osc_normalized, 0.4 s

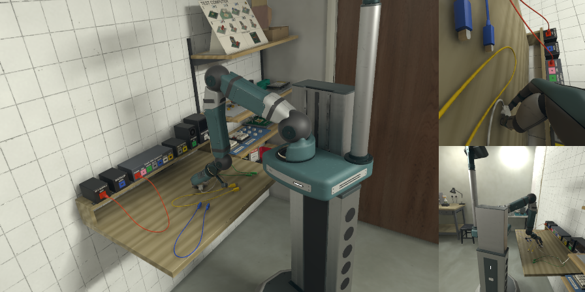R 234 -443 815, -28 -54 -79, 89 -46 0, 8, tips 16 31 125, 16 62 126, 7 44 67. Base. Camera 818 728 1589, -48 -78 -40, -82 56 -11

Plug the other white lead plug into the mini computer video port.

[-0.004, 0.006, -0.008, -0.331, 0.151, 0.201, 1.00, 0.000, 0.000, 0.000, 0.000, 0.000, 0.000, 0.000, 0.000, 0.000, 0.000, 0.000, 0.000]
